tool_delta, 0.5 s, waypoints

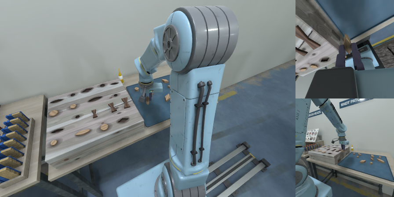R -8 476 478, 0 100 1, 100 0 4, 15. Base. Camera 629, 0 71 71, 100 0 0

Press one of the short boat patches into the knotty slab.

R456382493501500428485
